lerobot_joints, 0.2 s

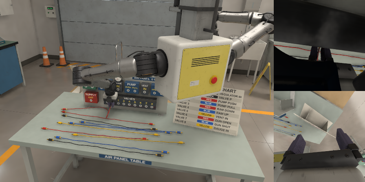R joints 8 114 8 127 119 -88 37, 325 -401 525, 0 0 -100, 0 -100 0, 94. L joints 67 43 -103 90 67 -51 21, 524 242 80, 16 -11 -98, -57 -82 0, 13. Torso joints 524. Base. Camera -764 653 828, 82 -39 -43, -42 -91 3
{"right_j1.pos": 8.1, "right_j2.pos": 114.2, "right_j3.pos": 8.3, "right_j4.pos": 126.9, "right_j5.pos": 119.2, "right_j6.pos": -88.4, "right_j7.pos": 36.6, "right_grip.pos": 100, "left_j1.pos": 67.4, "left_j2.pos": 43.4, "left_j3.pos": -103.5, "left_j4.pos": 90.3, "left_j5.pos": 66.9, "left_j6.pos": -51.4, "left_j7.pos": 21.4, "left_grip.pos": 14, "t1.pos": 523.7, "forward.pos": 0.0, "left.pos": 0.0, "turn_left.pos": 0.0}

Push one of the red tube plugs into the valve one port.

{"right_j1.pos": 7.9, "right_j2.pos": 114.4, "right_j3.pos": 8.5, "right_j4.pos": 126.6, "right_j5.pos": 119.1, "right_j6.pos": -88.4, "right_j7.pos": 36.4, "right_grip.pos": 100, "left_j1.pos": 67.4, "left_j2.pos": 42.5, "left_j3.pos": -102.7, "left_j4.pos": 89.1, "left_j5.pos": 66.8, "left_j6.pos": -50.2, "left_j7.pos": 21.1, "left_grip.pos": 0, "t1.pos": 523.8, "forward.pos": 0.1, "left.pos": -0.2, "turn_left.pos": 0.0}
